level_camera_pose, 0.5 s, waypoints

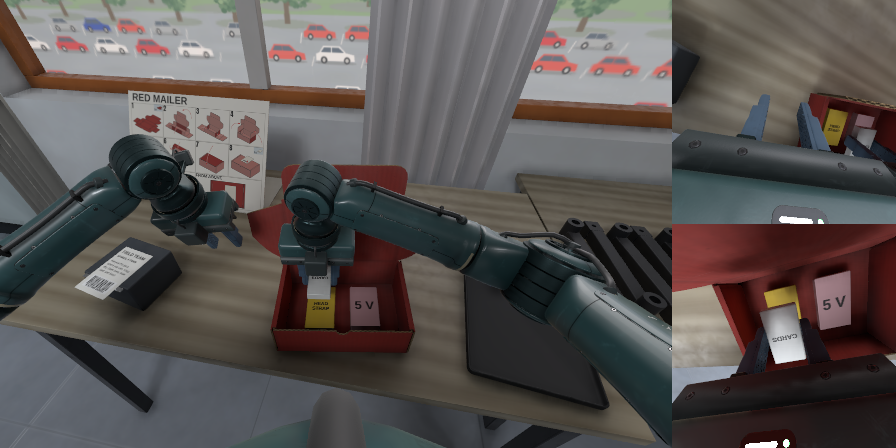R -29 421 337, -1 99 14, 100 1 -2, 39. L -202 379 387, 13 93 35, 99 -13 -2, 36. Base. Head 0 41. Camera 535, 0 66 75, 100 0 0
R493605334499599514600501498039 L450595347513593535599487498036 B500500500 E500500

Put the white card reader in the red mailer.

R493620334499599514600501497037 L449595347513593535599487498036 E499500
